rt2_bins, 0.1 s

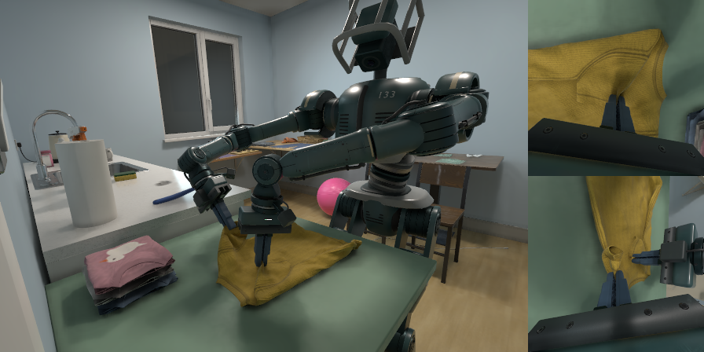R 551 -142 914, -6 65 -76, -8 76 65, 3. L 553 -24 867, 12 -8 -99, 86 -48 14, 3. Base. Camera 897 369 1182, -66 -71 -23, -72 69 -5

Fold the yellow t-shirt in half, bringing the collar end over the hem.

0 128 128 128 128 128 128 243 128 128 128 128 128 128 243 128 128 128
